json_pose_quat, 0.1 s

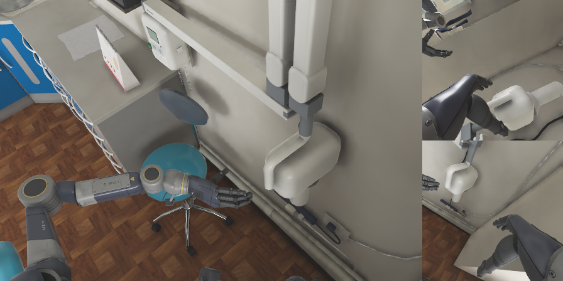R 461 -120 1289, 0 0 -100, 100 0 0, 96, tips 15 -12 123, 21 106 124, 4 106 125, -13 107 122, -28 104 102. L 611 218 1140, 95 -14 -26, 15 99 0, 96, tips 15 12 123, 21 -105 124, 4 -106 125, -13 -106 122, -28 -105 102. Camera 345 -207 1979, 29 56 -78, 77 -62 -15
{"right": {"position": [0.461, -0.120, 1.289], "rotation": [0.001, -0.707, -0.707, 0.001], "gripper": 0.096, "thumb": [0.015, -0.012, 0.123], "index": [0.021, 0.106, 0.124], "middle": [0.004, 0.106, 0.125], "ring": [-0.013, 0.107, 0.122], "little": [-0.028, 0.104, 0.102]}, "left": {"position": [0.611, 0.218, 1.140], "rotation": [0.605, 0.058, 0.793, -0.045], "gripper": 0.096, "thumb": [0.015, 0.012, 0.123], "index": [0.021, -0.105, 0.124], "middle": [0.004, -0.106, 0.125], "ring": [-0.013, -0.106, 0.122], "little": [-0.028, -0.105, 0.102]}}

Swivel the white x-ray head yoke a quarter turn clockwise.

{"done": true}
